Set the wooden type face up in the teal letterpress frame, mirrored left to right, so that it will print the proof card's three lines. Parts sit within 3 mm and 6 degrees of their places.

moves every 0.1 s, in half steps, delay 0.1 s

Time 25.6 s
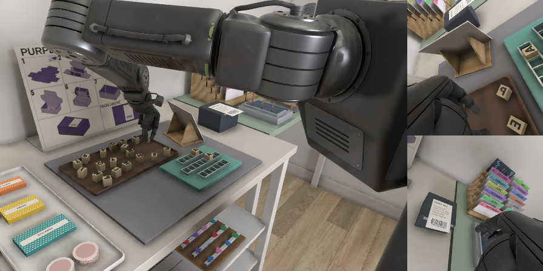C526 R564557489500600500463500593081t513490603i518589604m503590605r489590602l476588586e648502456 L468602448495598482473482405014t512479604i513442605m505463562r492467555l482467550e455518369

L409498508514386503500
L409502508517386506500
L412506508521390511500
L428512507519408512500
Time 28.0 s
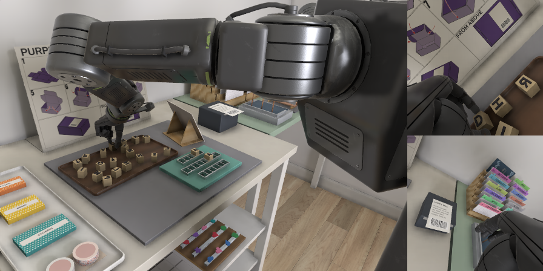C526 R564557489500600500463500593081t513490603i518589604m503590605r489590602l476588586e648503456 L443610451500600500572500430014t512479604i513442605m505463562r492467555l482467550e456527369

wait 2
Lt500496500i500505500
hold
L501496499i500505500
Lt500497500i500505500
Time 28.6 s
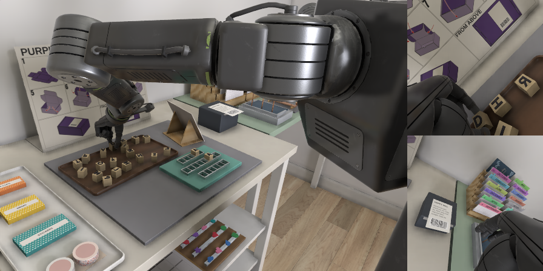C526 R564557489500600500463500593081t513490603i518589604m503590605r489590602l476588586e648503456 L442611451500600500572500430010t512476604i513445605m505463562r492467555l482467550e456527369

Li501504499
L501496499t501493498i501508497m500500498r500499498l500500499
L501490499t501489497i502511496m500500497r500500497l500500498e501490504
L503480497
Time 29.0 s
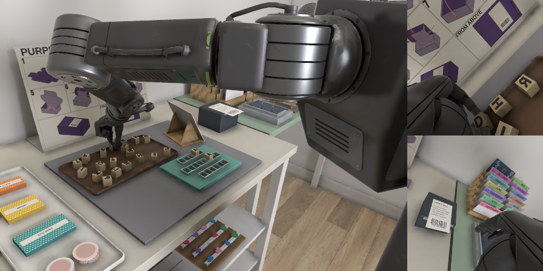C526 R564557489500600500463500593081t513490603i518589604m503590605r489590602l476588586e648503456 L442610451500600500572500430008t512476604i513447605m505463562r492466555l482467550e456527369

L503464497t501488497m500500497r500500498l501500498
L503452497500502500500r500500498l501500498
L513450493496516496500m500500497r500500498
L527458488492534491500
